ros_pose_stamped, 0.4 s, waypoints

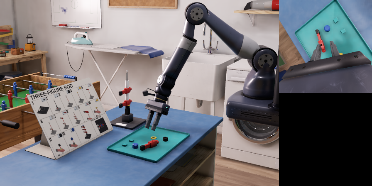R 465 307 831, 11 45 -88, 95 -30 -3, 32. Base. Camera -308 1640 1407, 51 -82 -26, -85 -53 0
pose: {position: {x: 0.4652, y: 0.3067, z: 0.8313}, orientation: {x: -0.783, y: -0.573, z: -0.184, w: 0.155}}
gripper: {position: 0.0315}
base: {forward: 0.0000, left: 0.0000, turn_left: 0.000}

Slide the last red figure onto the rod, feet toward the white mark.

pose: {position: {x: 0.4390, y: 0.3313, z: 0.8091}, orientation: {x: -0.760, y: -0.607, z: -0.179, w: 0.145}}
base: {forward: -0.0001, left: 0.0000, turn_left: 0.000}
